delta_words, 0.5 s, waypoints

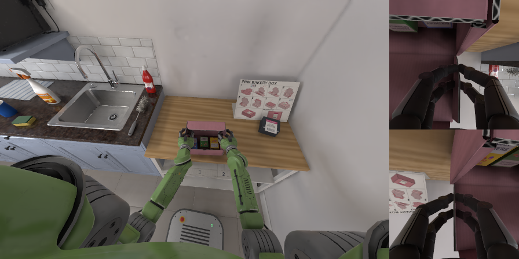R 186 675 488, -8 31 95, -99 5 -10, 0, tips 18 -5 145, 18 7 146, -18 7 145, -18 -5 145. L -45 677 497, 4 30 95, -100 1 4, 0, tips 18 12 144, 18 0 143, -18 -3 144, -18 9 145. Base. Camera 1600, 0 80 60, 100 0 0

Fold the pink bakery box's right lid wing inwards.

R left 12 down 2 near 10 tipaway 3 cw 13 tipleft 4t500531478i500457465m500458466r500539469 L right 2 tipaway 1t500474485i500532476m500540465r500456463 B500500500
